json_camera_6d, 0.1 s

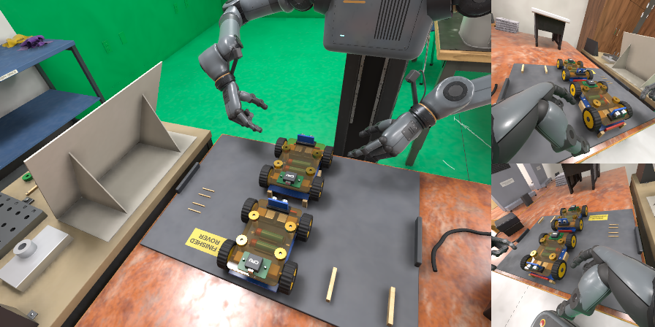R 43 -140 829, 83 42 37, -27 88 -39, 49, tips 17 2 124, 28 91 125, 6 44 75, -13 41 67. L 303 -49 713, -55 23 81, 48 -71 52, 49, tips 17 -2 124, 28 -91 125, 6 -44 75, -13 -40 67. Camera 595, -12 -71 -69
{"right": {"position": [0.043, -0.140, 0.829], "rotation": [0.488, -0.223, -0.844, -0.269, 0.881, -0.389], "gripper": 0.049, "thumb": [0.017, 0.002, 0.124], "index": [0.028, 0.091, 0.125], "middle": [0.006, 0.044, 0.075], "ring": [-0.013, 0.041, 0.067]}, "left": {"position": [0.303, -0.049, 0.713], "rotation": [-0.689, -0.668, -0.280, 0.476, -0.709, 0.520], "gripper": 0.049, "thumb": [0.017, -0.002, 0.124], "index": [0.028, -0.091, 0.125], "middle": [0.006, -0.044, 0.075], "ring": [-0.013, -0.040, 0.067]}}

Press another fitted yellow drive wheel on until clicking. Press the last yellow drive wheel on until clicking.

{"right": {"position": [0.024, -0.160, 0.820], "rotation": [0.487, -0.223, -0.844, -0.266, 0.883, -0.387], "gripper": 0.050, "thumb": [0.017, 0.001, 0.124], "index": [0.028, 0.092, 0.124], "middle": [0.006, 0.044, 0.074], "ring": [-0.013, 0.040, 0.066]}, "left": {"position": [0.306, -0.048, 0.684], "rotation": [-0.689, -0.669, -0.280, 0.476, -0.709, 0.521], "gripper": 0.050, "thumb": [0.016, -0.002, 0.124], "index": [0.028, -0.091, 0.125], "middle": [0.006, -0.043, 0.075], "ring": [-0.013, -0.040, 0.066]}}
